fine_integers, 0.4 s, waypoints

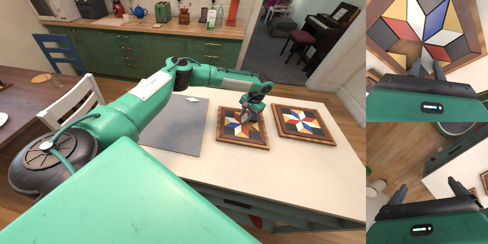R 458 -460 308, 0 0 -100, 0 100 0, 110. L 723 85 37, 0 0 -100, 35 94 0, 33. Base. Head 38 49. Camera 117 45 584, 51 40 -76, 61 -79 0
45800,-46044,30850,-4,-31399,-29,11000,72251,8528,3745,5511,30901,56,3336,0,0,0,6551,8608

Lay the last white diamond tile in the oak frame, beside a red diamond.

45771,-45974,30885,-5,-31408,-13,11000,72249,8567,3752,5510,30892,62,4836,15,-56,-7,6404,8592
